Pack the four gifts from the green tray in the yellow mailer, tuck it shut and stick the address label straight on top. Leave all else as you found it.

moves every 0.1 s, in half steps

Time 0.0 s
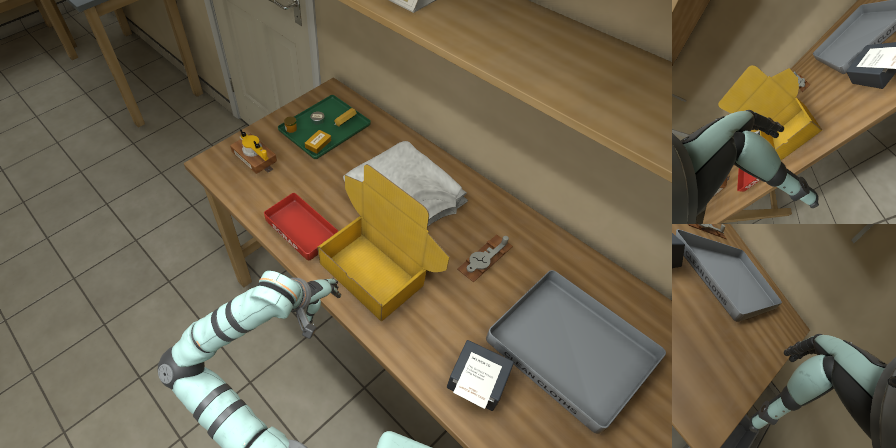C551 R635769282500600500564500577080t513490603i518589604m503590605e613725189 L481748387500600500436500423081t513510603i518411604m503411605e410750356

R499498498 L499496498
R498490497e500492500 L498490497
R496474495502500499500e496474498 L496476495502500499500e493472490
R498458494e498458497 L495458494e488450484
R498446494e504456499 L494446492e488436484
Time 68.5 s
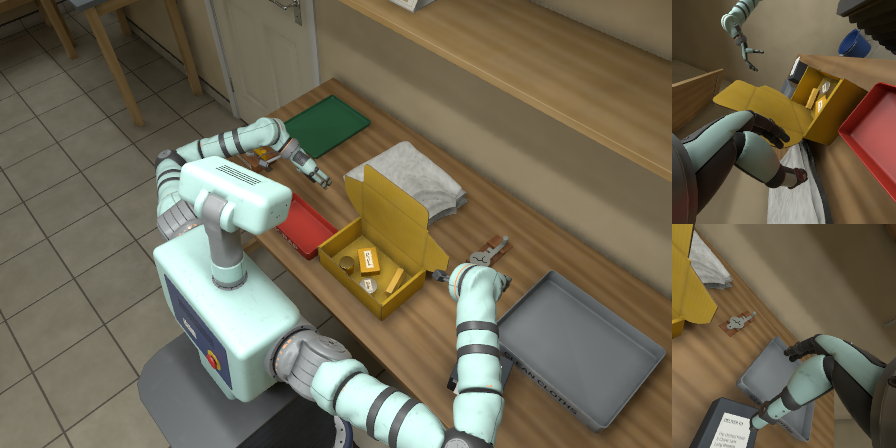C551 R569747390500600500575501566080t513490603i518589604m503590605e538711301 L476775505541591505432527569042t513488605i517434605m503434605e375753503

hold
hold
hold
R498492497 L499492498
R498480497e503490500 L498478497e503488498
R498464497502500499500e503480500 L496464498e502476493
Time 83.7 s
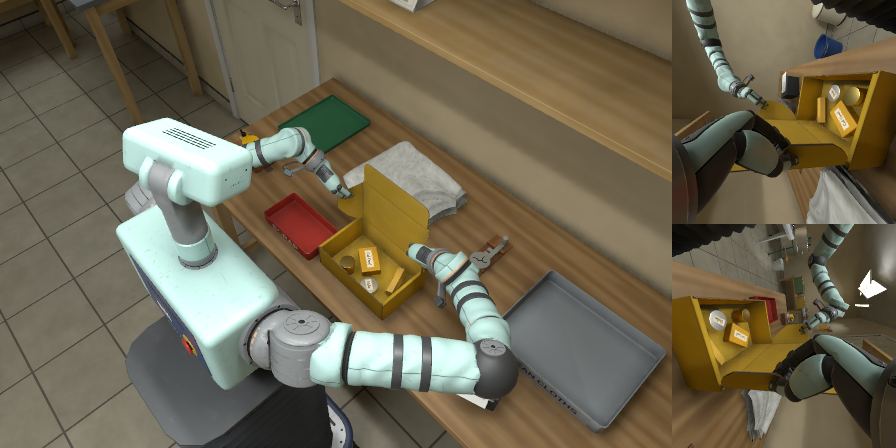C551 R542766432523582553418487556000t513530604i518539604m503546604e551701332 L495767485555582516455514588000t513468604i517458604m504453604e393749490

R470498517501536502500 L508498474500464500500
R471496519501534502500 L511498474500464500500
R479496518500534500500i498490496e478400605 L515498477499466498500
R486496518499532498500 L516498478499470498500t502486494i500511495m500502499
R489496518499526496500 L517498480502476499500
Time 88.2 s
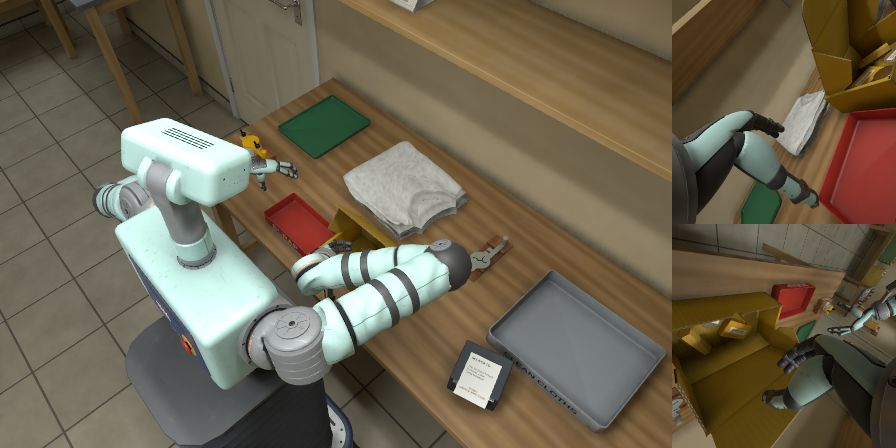C551 R498757433581539544442542570036t513515604i517563605m503564605e542700381 L449772505528595514408531477081t513511603i518412605m503410606e345746468

R452452526474472485500 L571508577457472519500
R458456521477470485500 L581510577459474518500e615494592
R475468513481466484500 L586510576459474518500e625492579
R494482509488464484500 L588512572458476521500e633486566
R506488505493462483500 L588514562458474521500
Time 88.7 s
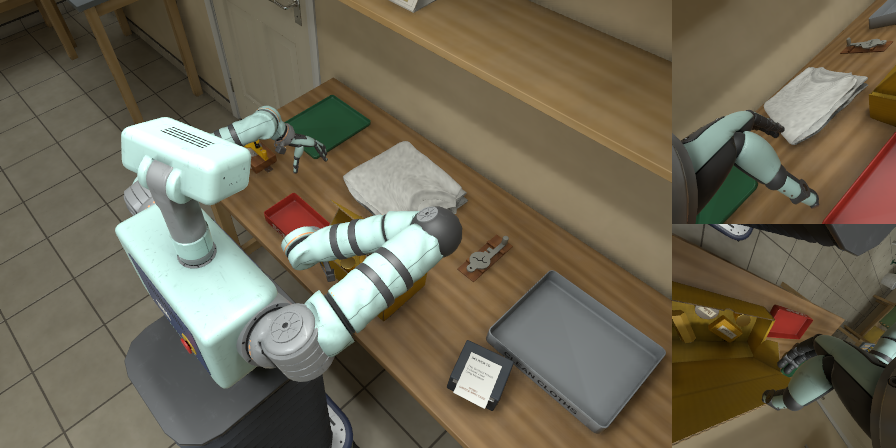C551 R490749439571536561433563541036t513515604i517563605m503564605e536684387 L471776526510597477414497448081t513511603i518412605m503410606e377743491

R508490504493460483500 L587516550458472521500
R510490503494460482500 L582516527458472521500
R511492504494460482500 L577516503460472520500
R511492504494460482500 L571514475460470520500
R511492504497460482500 L566514449461470521500
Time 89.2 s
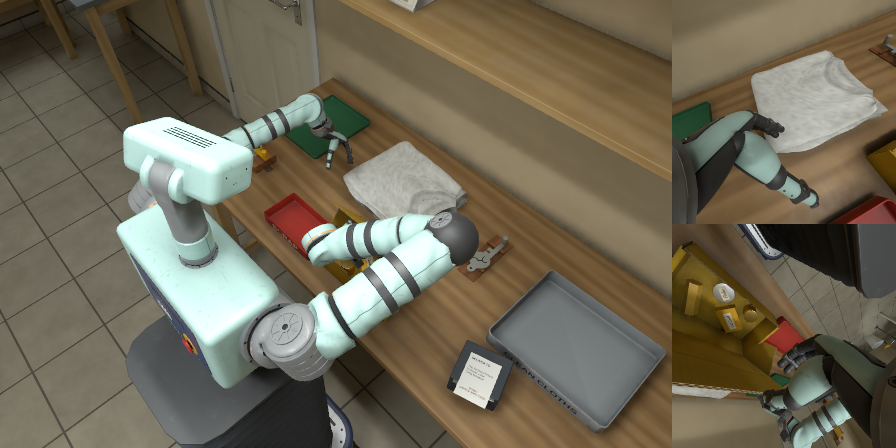C551 R493747442548529583435576511036t513515604i517563605m503564605e540677378 L493780527503581441436456437081t513511603i518412605m504410606e412736497

R510492503497460482500 L559514424461470521500
R511492504494462482500 L554514408461470521500
R512492506495464484500 L550512403463470520500
R511492504497468485500 L546512404464470522500
R508492504495472486500 L542512412467472519500
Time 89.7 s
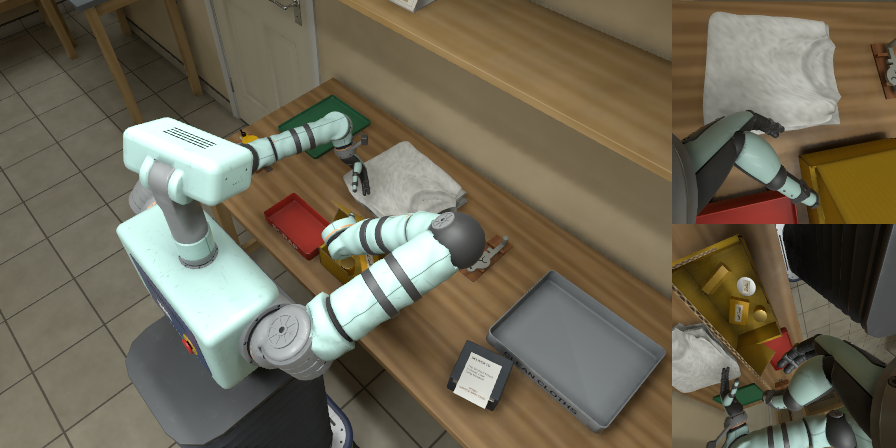C551 R495746444522528594448585487036t513515604i517563605m503564605e539668371 L507784501509556417466424445081t513511603i518412605m504410606e427737491

R507494502496476488500 L537508423471476514500
R504494502498482491500 L527506443478482511500
R502494503498486494500 L516504461486488508500
L506500478492494503500
hold
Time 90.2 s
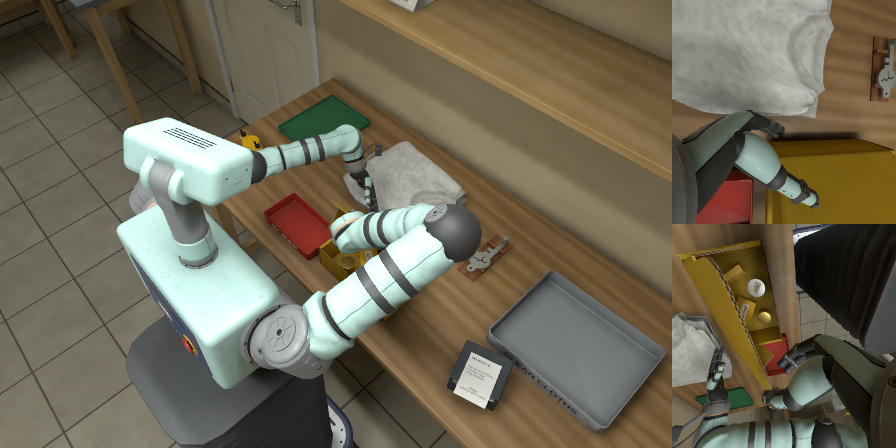C551 R496745445511529595456587479036t513515604i517563605m503564605e537662370 L513786490516543411479414454081t513511603i518412605m504410606e432740486

L499496498
hold
hold
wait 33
R503504510 L502506476
R505510524502498499500 L507514455
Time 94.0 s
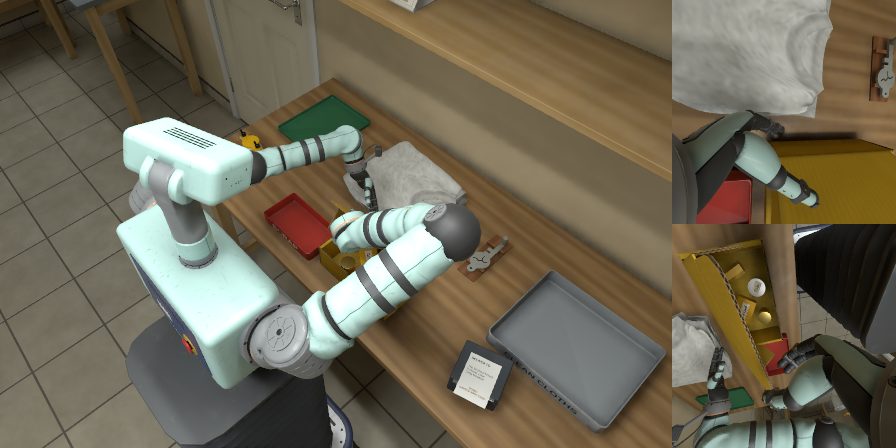C551 R496746446511529595456587479036t513515604i517563605m503564605e536662371 L513787488516543411478414454081t513511603i518412605m504410606e432741486

R502510526 L505516456502498499500
R501510524 L503512463
R498510521 L497508470
R496510518 L495506474500500497500
R494504509
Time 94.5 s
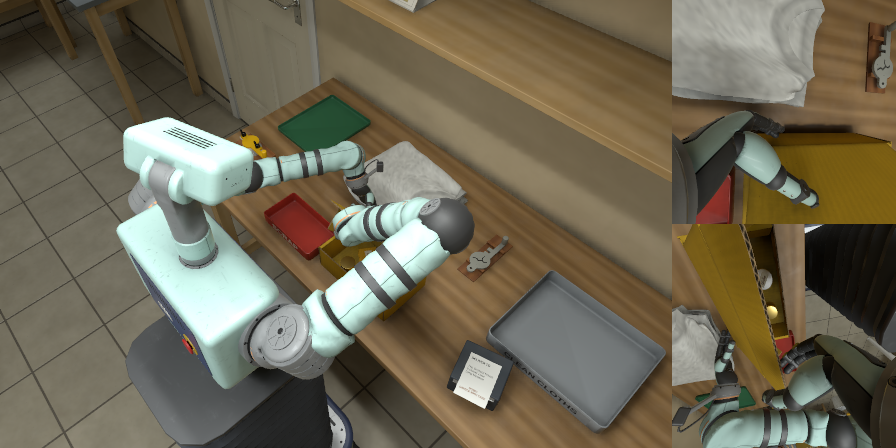C551 R497749453511528595456587479036t513515604i517563605m503564605e535666377 L514790478518544412478415453081t513511603i518412605m504410606e429746484

hold
L498496497
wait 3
R499498498
hold
hold
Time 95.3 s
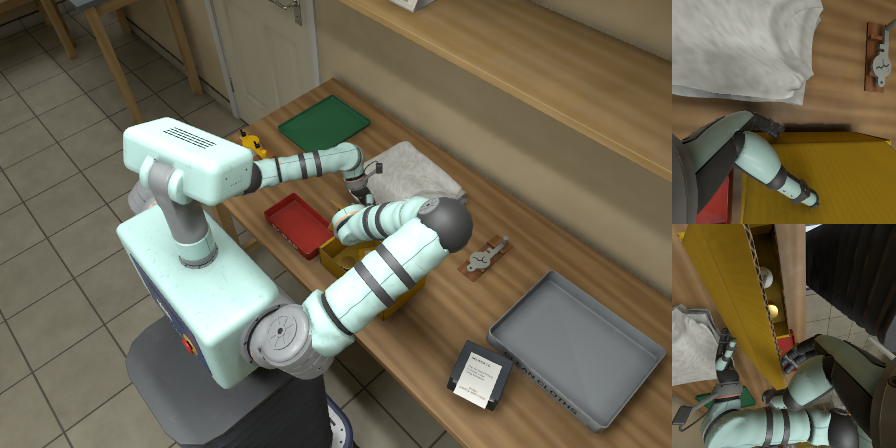C551 R497750454511528595456587479036t513515604i517563605m503564605e535666378 L514791478518544412477415453081t513511603i518412605m504410606e428746484

Rt500502500i500499500m500498500
R498498497t500505500i500496500m500495500
R498498497500500497500m500495500
R498498497t500505500i500496500m500495500 L498498497
Rt500504500i500496500m500495500
R498498497t499504500i500496500m500495500
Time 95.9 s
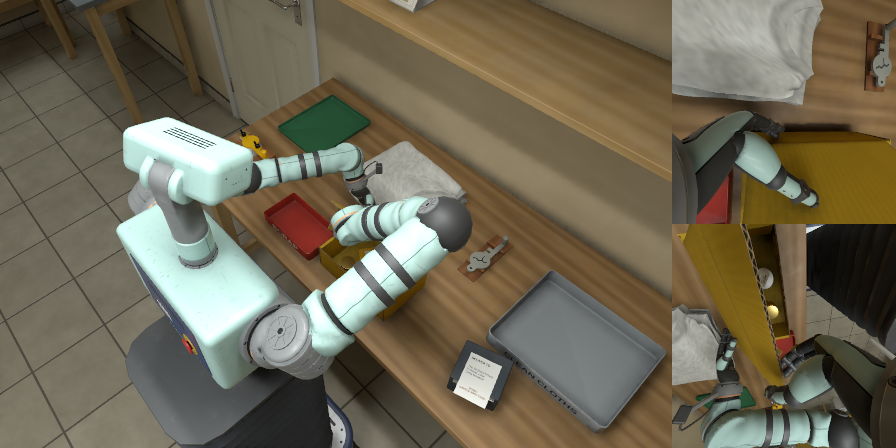C551 R496750453511528595457588479022t513522605i517557605m503556605e535666378 L514791478518544412477415453081t513511603i518412605m504410606e428746484

Rt499504500i500496500m500495500 L498496497
R498498497502500499500t500504500i500496500m500495500
Rt500504500i500496500m500494500
R498500497502500499500t500505500i500496500m500494500 L498496497502500499500
R495504494503500498500t500505500i500496500m500494500
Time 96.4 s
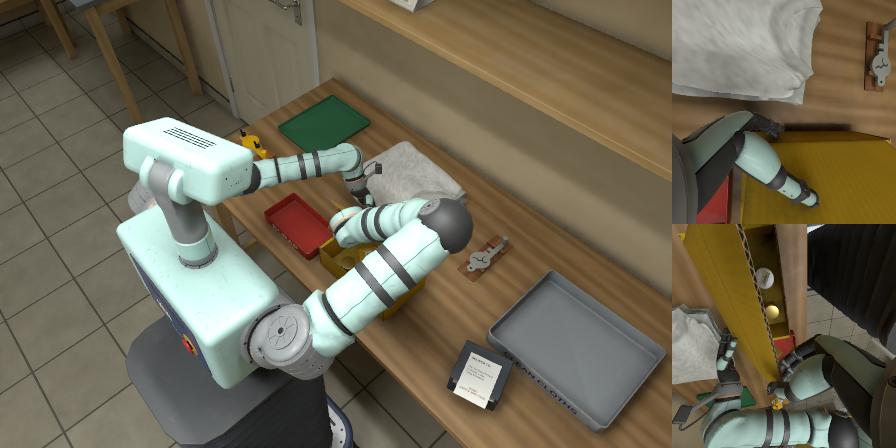C551 R496750453511527596458589480009t513528605i517551605m503548606e536667378 L514791478518544412477415452081t513511603i518412605m504410606e428746484

R491506492505500494500t500505500i500496500m500494500 L498498497502500499500
R488512487507498492500t500500499i500495500m500495500
R483518483508500491500t500499499i500495500 L496496498503500498500
R483520483510500490500t500499500i500495500m500499499
R485522483510500490500i500496500m500499499 L498496497502500499500
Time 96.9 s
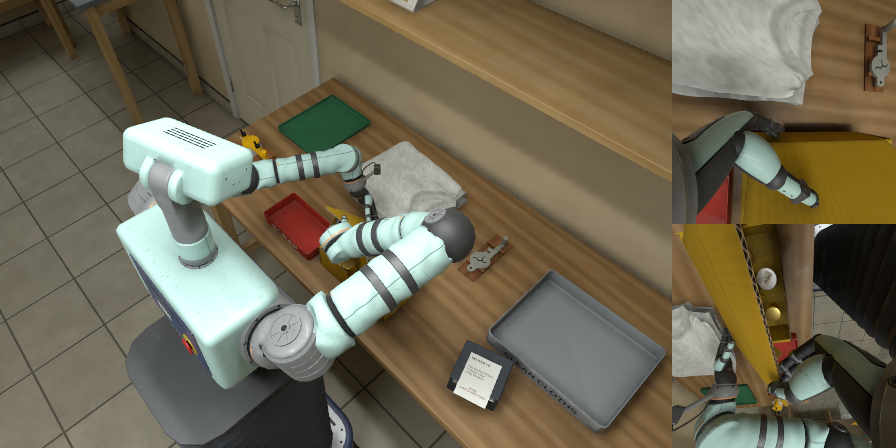C551 R493754450512519597465593486004t512527604i517546606m503542606e538676380 L513791478519546413476416451081t513511603i518412605m504410606e426747484

R487524485508500491500t501512497i500494498m500496498 L498498497503500498500
R488526487508500491500t503524490i499489494m501492496
R491528492508500491500t505531485i499485491m501491495
R496530495508500491500t505528487m501491495
R502530499507502490500i500487493m500490494 Lm499501500
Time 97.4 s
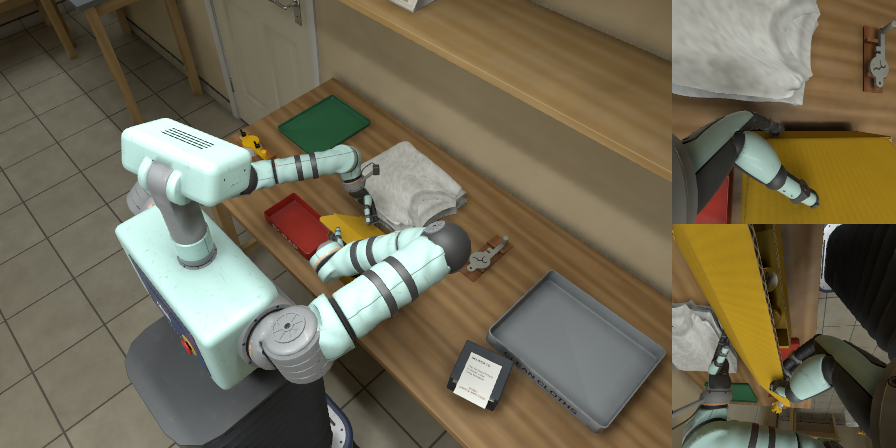C551 R489762447513510599474596494000t511530604i517541603m502540604e539689383 L513791477519547414475417450081t513511603i518412605m505408605e426747484

R504530502507502490500i500488494m501490495 L499498498500500500500
R506530505510502490500t506527487m502491495 Lm497504500
R510530507510502490500 Lm497506501
R513532511508500491500 Lm496509502
R514532512508500491500 Lm494511502
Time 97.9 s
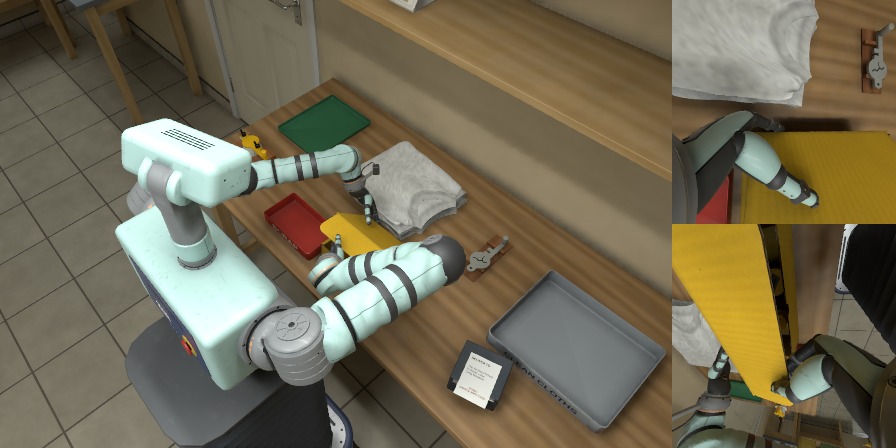C551 R490769447513500599483598502000t509530603i515539603m504541605e539700385 L513790478520547414474418449081t513511603i518412605m507405603e426747484

R515530514510502490500t508527487i501491495m501490495 L496500495m493512503
R515526514507502490500e492526509 Lm495511502
R511518512504500492500m501486492 Lm495510502
R507510510504500495500 Lt499498501
Rt511525488i500493496m502484490 Lm496510502
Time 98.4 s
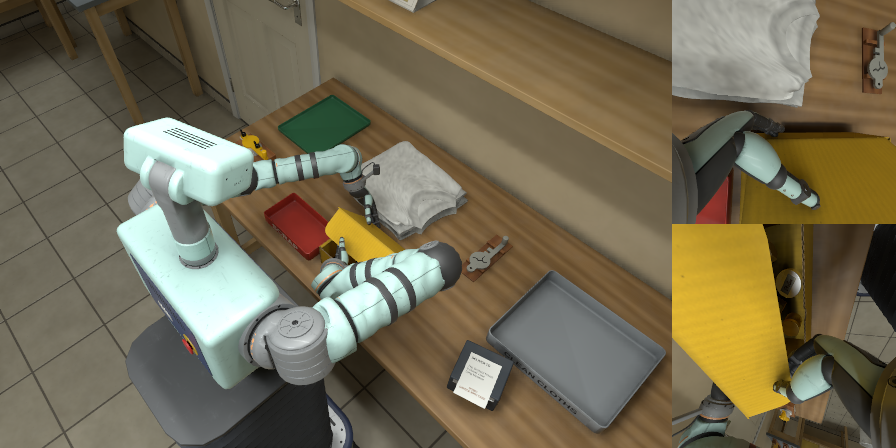C551 R493775450514493599490599508000t508532603i517539603m504544607e538707386 L513791478520547414474418449081t513512603i518412605m503409605e426748484

hold
Lt499498501
hold
R501500502500500503500t510519493i500495498m501487493 Lm498510501
R498502501497502512500t504507498i500498499m501495498
R496504501493506525500t500499500i500501500m499500500 L496498495500500500500t499498500
